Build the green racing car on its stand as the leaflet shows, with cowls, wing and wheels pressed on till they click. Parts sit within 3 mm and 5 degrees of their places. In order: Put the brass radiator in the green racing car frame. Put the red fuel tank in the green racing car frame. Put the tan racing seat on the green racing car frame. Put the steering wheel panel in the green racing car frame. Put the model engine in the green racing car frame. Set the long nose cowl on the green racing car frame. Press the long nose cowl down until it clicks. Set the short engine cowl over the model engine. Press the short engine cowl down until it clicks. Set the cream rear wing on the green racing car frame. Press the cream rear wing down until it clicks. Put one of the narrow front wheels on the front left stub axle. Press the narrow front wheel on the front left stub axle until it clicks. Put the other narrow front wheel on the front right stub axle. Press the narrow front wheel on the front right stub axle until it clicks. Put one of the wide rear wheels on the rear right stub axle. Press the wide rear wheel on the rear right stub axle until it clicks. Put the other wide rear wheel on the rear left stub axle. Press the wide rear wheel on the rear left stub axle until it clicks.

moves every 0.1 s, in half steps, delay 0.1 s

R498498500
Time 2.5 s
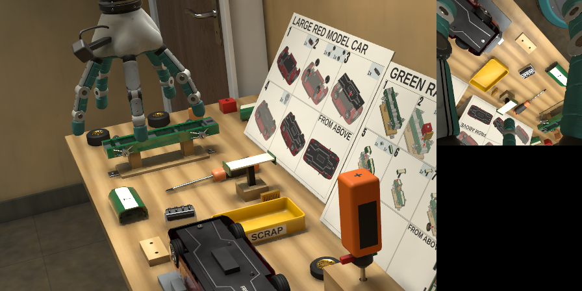C522 R463585498500600500486500599158t500410647i585472647m553573647r447573647l415472647e380468521

R507508507t500504500i496501500m498497500r502497500l504501500
R520522519498496498500t500507500i493502500m496494500r504494500l507502500
R532538532494494497500t500510500i491503500m494492500r506492500l509503500
R543548540494492497500t500510500i491503500m494492500r506492500l509503500
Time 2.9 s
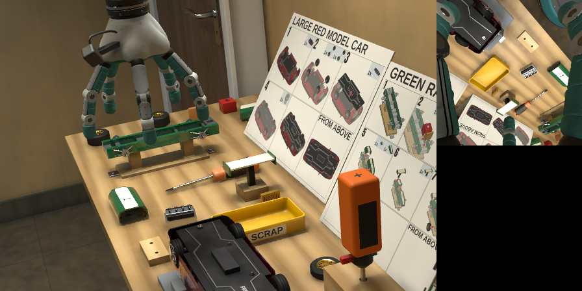C522 R466588500501600499484501599152t500416647i580474647m549568647r451568647l420474647e382469521

R549552545494492497500t500508500i490503500m494492500r506492500l510503500
R549552545494494497500t500506500i490503500m494492500r506492500l510503500
R546554546494494497500t500505500i490504500m494491500r506491500l510504500
R546554546494492497500t500506500i490504500m494491500r506491500l510504500
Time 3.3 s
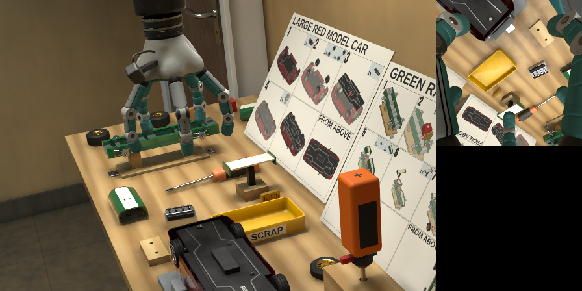C522 R477600510502600494479506598129t500426647i568478647m542558647r458558647l432478647e394474523

R549552545494492497500t500507500i490504500m494491500r506491500l510504500
R549552545496494498500t500507500i489503500m493491500r507491500l510503500
R549552545496494498500t500508500i489503500m493491500r507491500l511503500
R549552545497494496500t500508500i490503500m493491500r507491500l511503500
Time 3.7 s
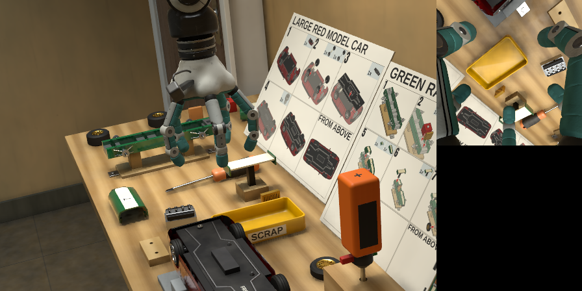C522 R488613520503599490474510596105t500435647i555482647m534547647r466547647l444482647e407483527

R549554545495494495500t500509500i496502500m497496500r503496500l504501500
R547554544494494497500t500508500i496501500m498497500r502497500l504501500
R547552544494494497500t500509500
R549552545494492497500t500505500
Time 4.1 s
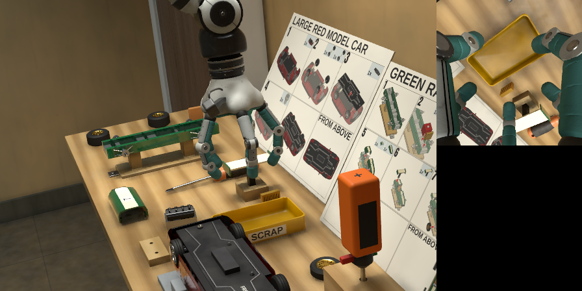C522 R499625531505599486470515594088t500445647i548484647m530541647r470541647l452484647e418494533

R549552545494492497500t500501499i498501499m499498499r501498499l502501499
R547552542494492497500t500504499i493502499m495494499r505494499l507503499
R540544537496494498500t500502500i500501500m499500500r501500500l500501500
R529532526496494498500i501500500m501501500r499501500l499500500
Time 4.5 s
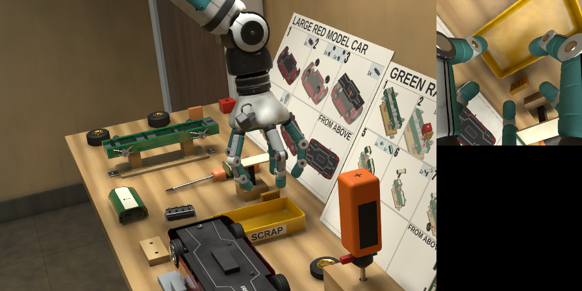C522 R510637540507598482464519591079t500450646i544486646m527537646r473537646l456486646e427508539

R516516514l497499500
hold
R498500500
hold
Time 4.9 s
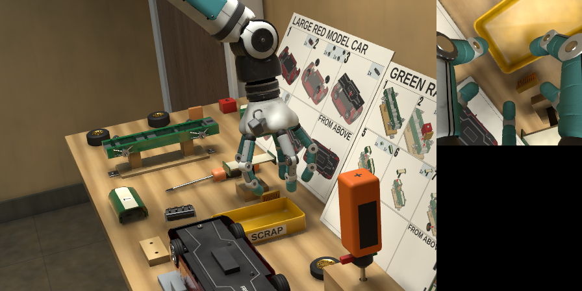C522 R513640543508598481463521590082t500451647i546485646m529539646r471539646l454485646e430514542

R498498498
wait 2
R497496496
hold
R499496496
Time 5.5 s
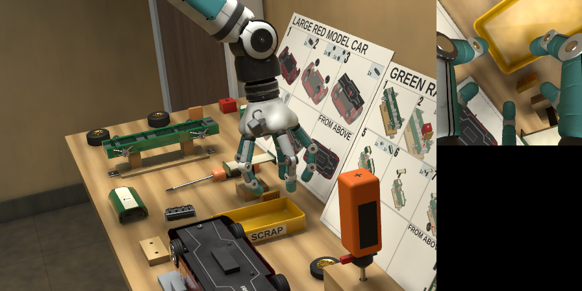C522 R513640543508598481463521590082t500451647i546485646m529540646r471540646l453485646e430514542

hold
hold
R496514498
R494528497
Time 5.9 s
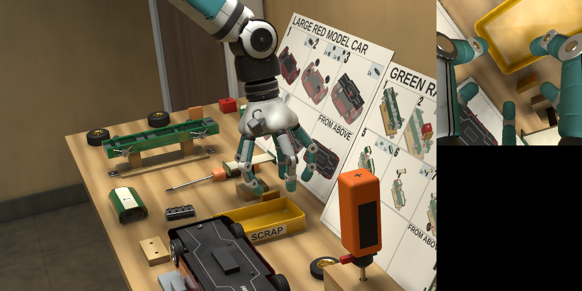C522 R513640543508598481463521590082t500451647i546485646m529540646r471539646l453485646e430514542

R496532498
R498526500t500502500i499500500m499499500r501499500l502500500
R496516501i497501500m498498500r502498500l503501500
R498504502t500503500m498497500r502497500l503501500
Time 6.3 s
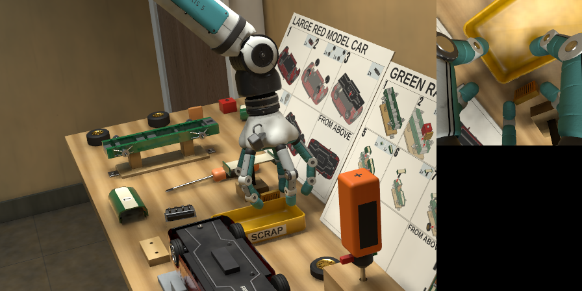C522 R512647543508598481463521590081t500452647i546485646m529539646r471539646l454485646e432518542

R498500502t500503500m499498500r501498500
R496500503t500505500i496501500m497496500r503496500l504501500
R496498503t500505500i495501500m497496500r503496500l505501500
R498498502t500501500i499500500m499499500r501499500l501500500
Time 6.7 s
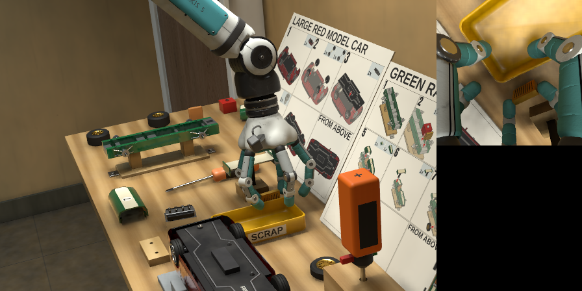C522 R512647544508598481463521590072t500456647i542486646m526536646r474536646l458486646e432518543

R498498502t500502499i497501499m498498499r502498499l503501499
Rt500502499
Rt500503500i497501500m498497500r502497500l503501500
Rt500502500m498498500r502498500
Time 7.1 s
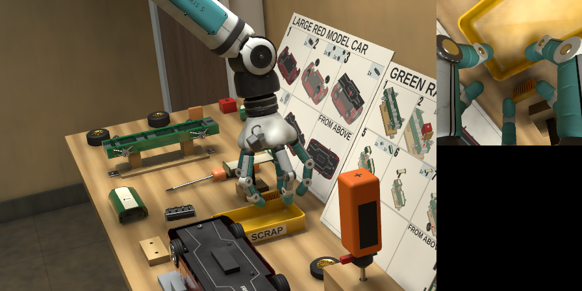C522 R512647544508598481463521590068t500459646i539487646m525534646r475534646l461487646e432518543

hold
Rt500499500i501500500m499500500r501500500l499500500
hold
R498480498
R496454498m498501500r502501500
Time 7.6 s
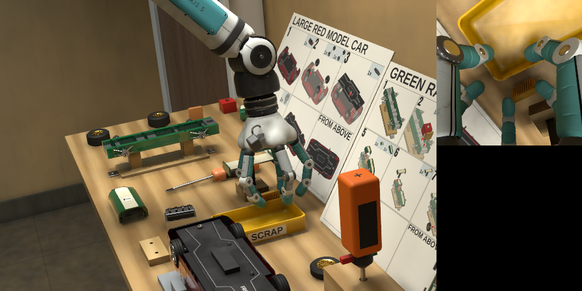C522 R512647544508598481463521590066t500460646i538488646m525533646r475533646l461487646e432518543

R494424499
R492406503500502500500
R478406513500508502500m498500500
R463420523502514502500r502500500
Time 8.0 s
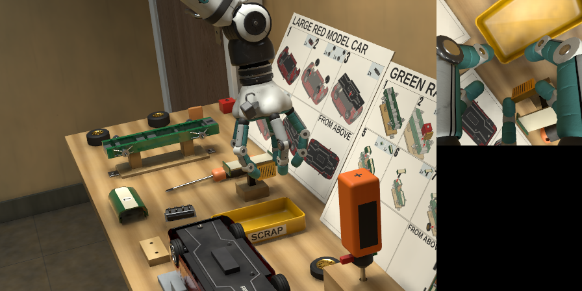C522 R511630545508598481464521591067t500459646i539487646m525534647r475534647l461487646e427508542

R439448538504526502500m497500500r503500500
R416476554504540502500
R403494564506548503500m497499500r503499500
R399498568505550505500
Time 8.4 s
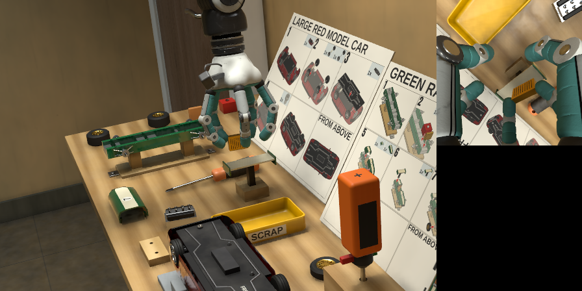C522 R496621555503598482486518597067t500459646i539488646m525534647r475534647l461487646e418496546

R397500567505550505500
R395500567507552505500
R395500567507552505500
R395500567507550505500m497499499r503499499
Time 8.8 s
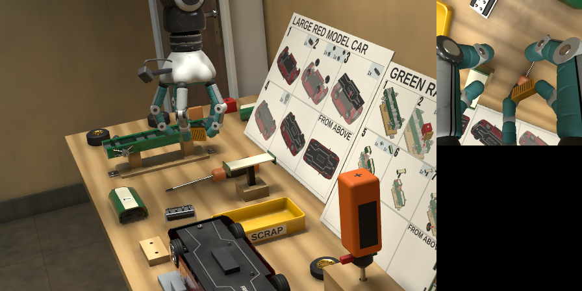C522 R473621571494599487523514596067t500459646i539488646m525534647r475534647l461487646e410489551

R397502567508550503500
R397502567506552503500r504498499
R395500567505552505500m496499499
R395500567507550505500
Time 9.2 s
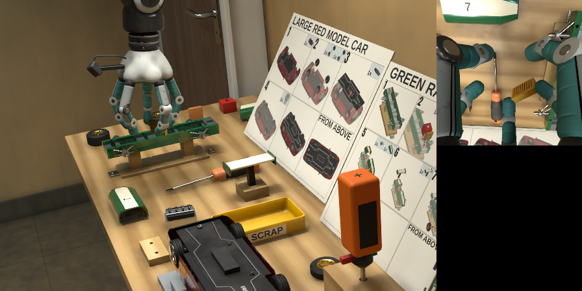C522 R450622586489599494558511581066t500459646i539488646m525533647r476533647l461487646e400483556

R399500566507550505500
R406500560507548505500
R425506547503546510500
R450512532500546516500
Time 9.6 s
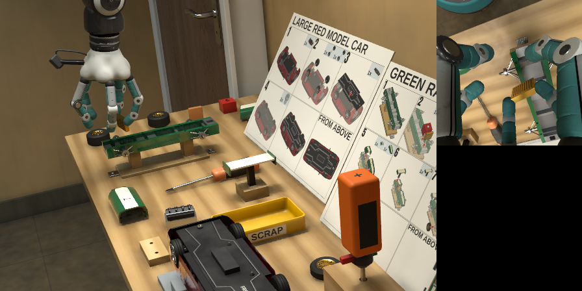C522 R429622600485599503583511555066t500459646i539488646m524533647r475533647l461487646e391478560

R474522517498536516500r504499499
R491528505498522512500
R498520500
R498508498502502502500
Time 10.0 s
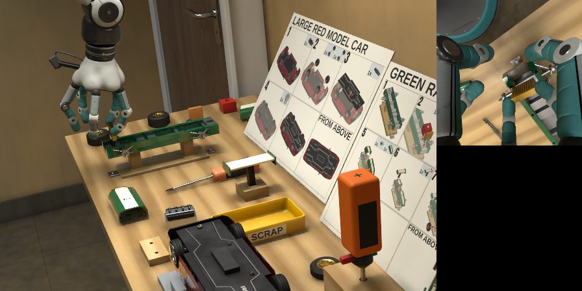C522 R424627604476597505592521535066t500459646i539488646m524533647r476533647l461487646e393482563

Rr504500499
hold
hold
R498500500m495499499
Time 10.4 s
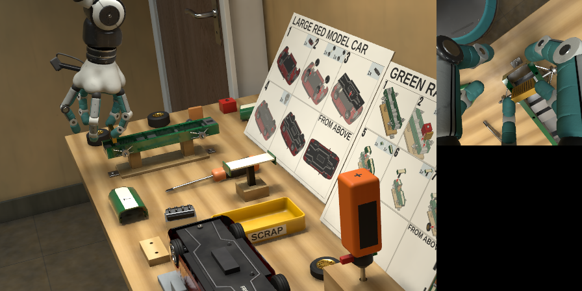C522 R424628604476597506592521534066t500459646i539488646m524533647r476533646l461487646e394482564

R496504501502498500500
R496506501r505500500
R498506500
R499506496
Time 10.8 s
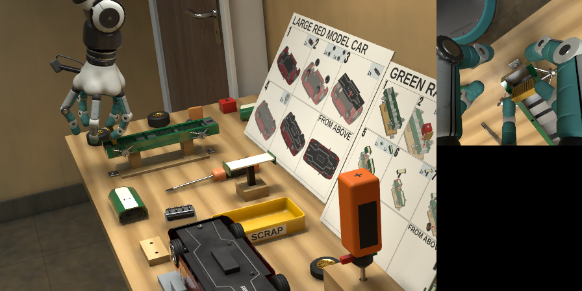C522 R423629604476597506591521535066t500459646i539488646m524533646r475534647l461487646e395483564

R499506494
R499504496496500499500
R498504500492500497500r505499499
R498506504488500496500m495500500
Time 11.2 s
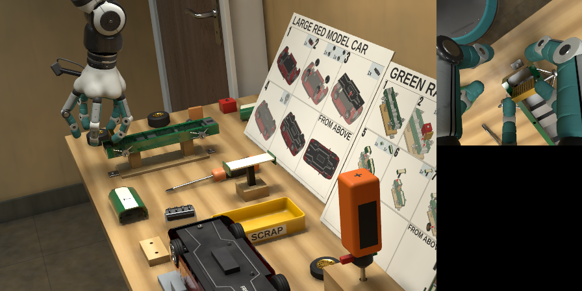C522 R423630604476597504591521535066t500459646i539488646m524533646r476534647l461487646e396484565

R497506506484500496500
R495506505487500494500r505498499
R496506503491500495500m495499499
R498506500
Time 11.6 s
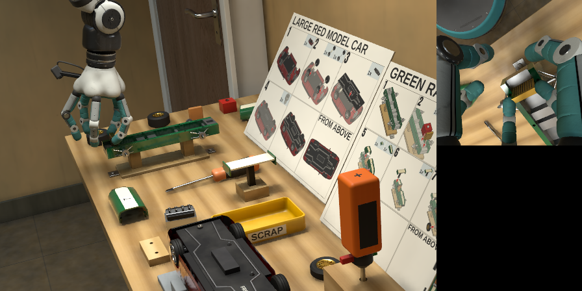C522 R423632605479598495592521533067t500459646i539488646m524534647r476534647l461487646e395486569

R498506498498500500500
hold
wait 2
R496496498t500497501i503499501m497501499r504501499l498499501
R494496497i502499501
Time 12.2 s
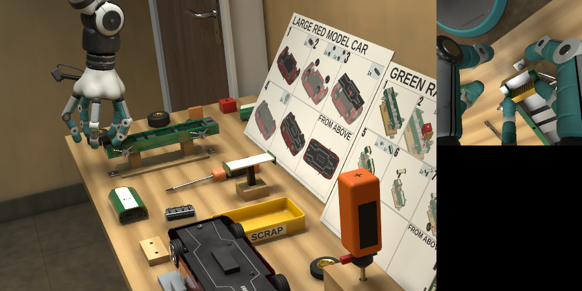C522 R423634605480598493592521533066t500459646i539488646m524533647r476533647l461487646e395487571

R495496495t500495500i505498500m499504499r501504499l495498500
R495496495t500499500i501500500m497501499r503501499l499500500
R494496497t500497500i503499500m499503499r500504499l497499500
R494496497t500496500i504499500m501504499r499505499l496499500
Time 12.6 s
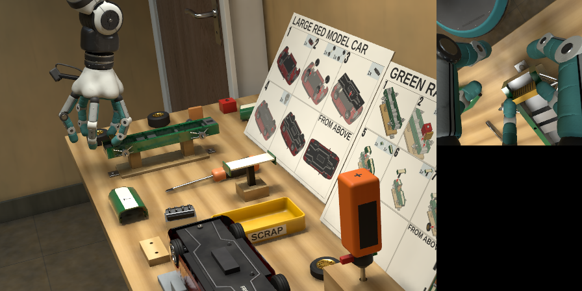C522 R422633605480598493592522533073t500455647i542486647m525536646r475536646l457486647e395486570

Rm502505500r498505500
Ri503499500m502504500r498504500
Rm502501501r497501501
Rm502499501r498499501
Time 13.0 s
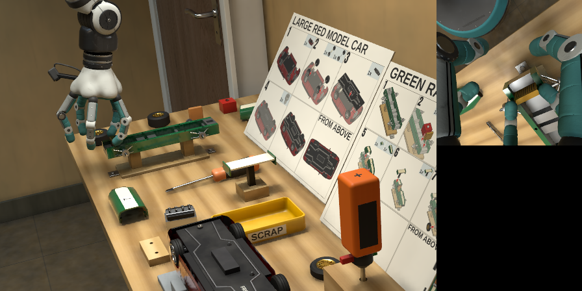C522 R422633605480598493592521533082t500451647i546485647m527541646r474541646l454485647e394486570

hold
hold
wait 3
R500480498
R508462499502502498500
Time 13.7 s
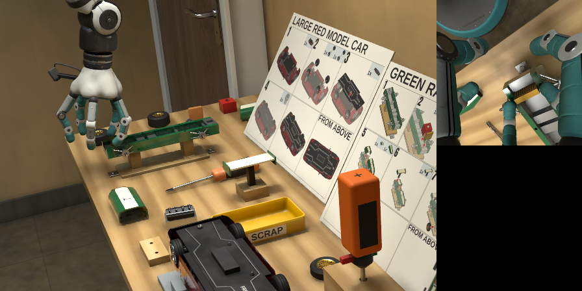C522 R422632605480598493592522533082t500451647i546485647m529540647r472540647l454485647e394486570

R531462498504510497500
R557472495506516497500
R583476497508520497500
R597476498508522497500
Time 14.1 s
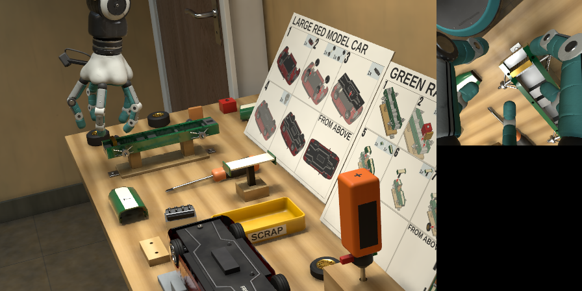C522 R431625605481598499595518525082t500451647i546485647m529540647r472540647l454485647e394483566

R595476498509522495500
R581478496509520495500
R557484497508516497500
R537490497506512499500
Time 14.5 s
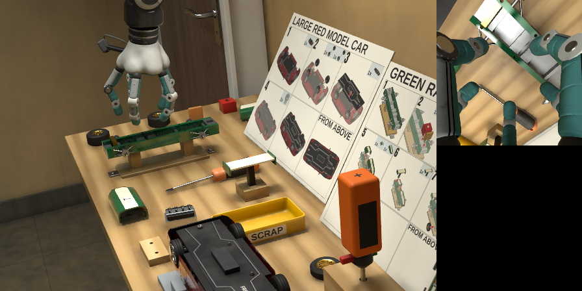C522 R451621605484598508598515511082t500451647i546485647m529540647r472540647l454485647e400485562

R518494498
hold
hold
hold
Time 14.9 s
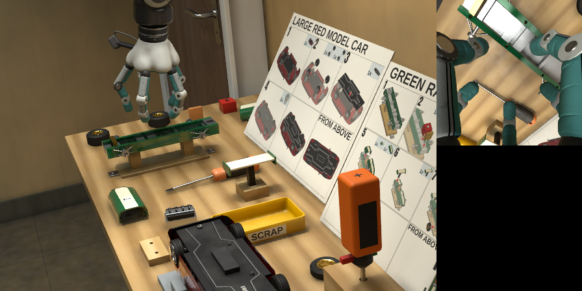C522 R454620605485598510599515508082t500451647i546485647m529540647r472540647l454485647e402486560

hold
B501506503
B502517508
B502530513
B503541517
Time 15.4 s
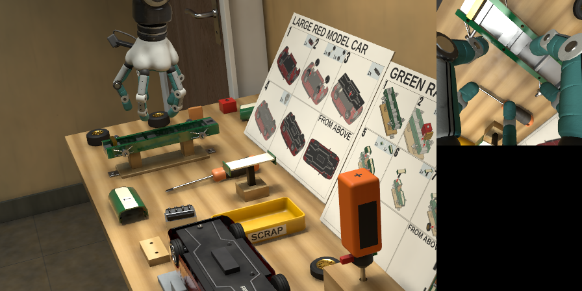C522 R454620609485598511599515509082t500451647i546485647m529540647r472540647l454485647e402486564

B504549521
B504555524
B504559525
B504560526
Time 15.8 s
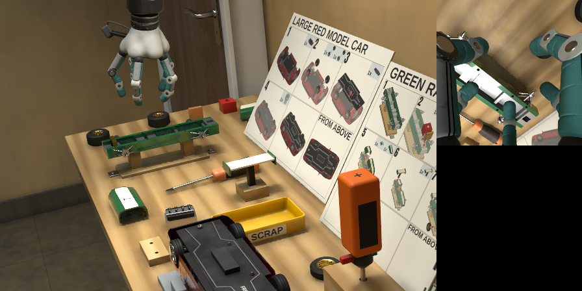C522 R446620637484598509598515515082t500451647i546485647m529540647r472540647l454485647e398486589

B504558526
B503554524
B503547520
B503537516
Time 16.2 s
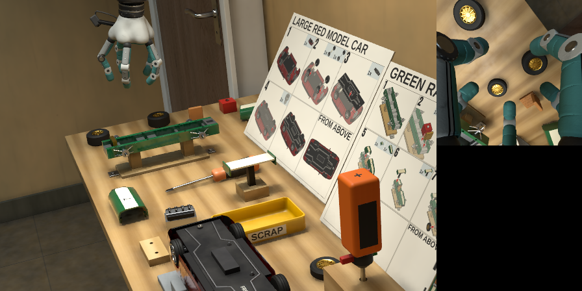C522 R435620671483598508596515523082t500451647i546485647m529540647r472540647l454485647e390486619

B502527512
B501515507
hold
hold
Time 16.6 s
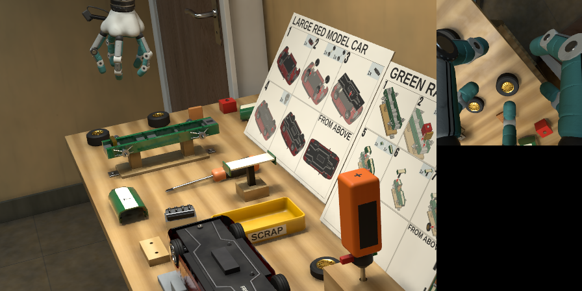C522 R429620687483598507595515526082t500451647i546485647m529540647r472540647l454485647e386486633

hold
hold
hold
hold
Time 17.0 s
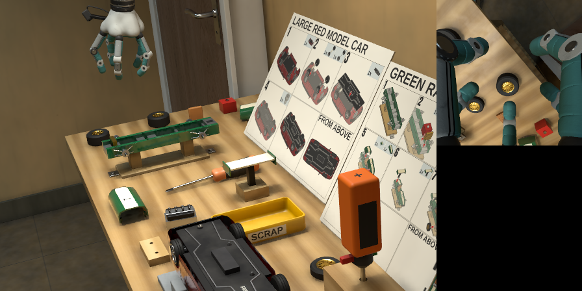C522 R429620687483598507595515526082t500451647i546485647m529540647r472540647l454485647e386486633

hold
hold
R523504499503504499500
R550514502506508500500
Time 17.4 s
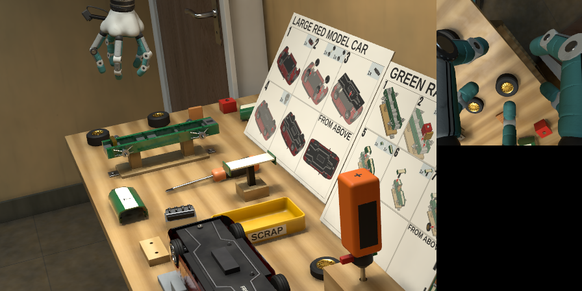C522 R429620687483598507595515526082t500451647i546485647m529540647r472540647l454485647e386486633

R579524503509512499500
R602528504511516497500
R615532504513516498500
R621534504513516498500
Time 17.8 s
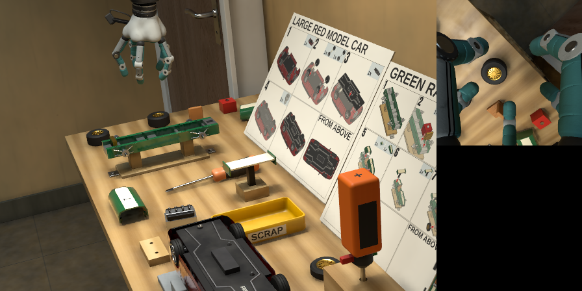C522 R445625688485598514597513518082t500451647i546485647m529540647r472540647l454485647e395494634

R623534504511516497500
R620532506511516497500
R612530505513516498500
R599528505513514498500
